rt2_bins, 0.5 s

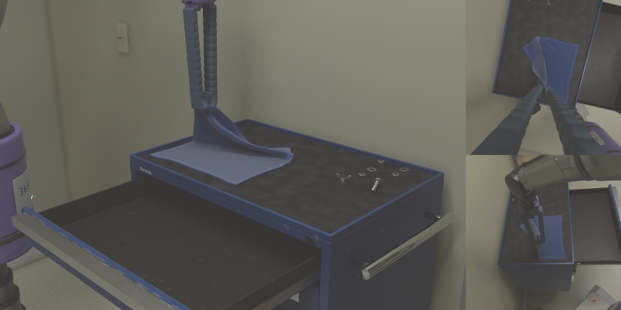R 644 67 1099, 1 1 -100, -63 -78 -1, 5. Camera 750 -1533 1530, -2 94 -35, 100 1 -2

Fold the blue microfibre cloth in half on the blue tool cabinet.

0 76 104 87 129 128 76 246
